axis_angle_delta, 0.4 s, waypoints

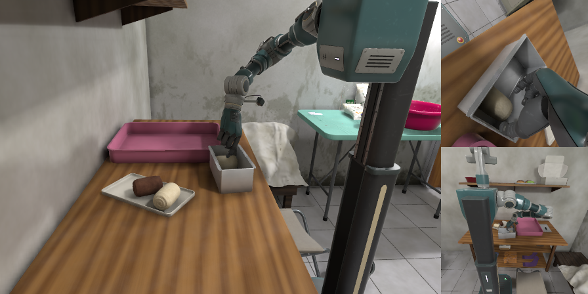R 344 -178 93, 30 -21 -93, -8 97 -24, 39, tips 15 9 125, 15 83 125, 6 43 74, -10 41 66, -21 40 59. Base. Camera 474 762 476, -11 -92 -37, -99 10 3

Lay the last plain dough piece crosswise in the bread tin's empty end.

position: 1.7 1.8 3.9; rotation: 0.09 -0.13 -0.99 10.2; gripper: 3.9; thumb: 0.0 0.0 0.0; index: 0.0 0.0 0.0; middle: 0.0 0.0 0.0; ring: 0.0 0.0 0.0; little: 0.0 0.0 0.0
base: 0.0 0.0 0.0
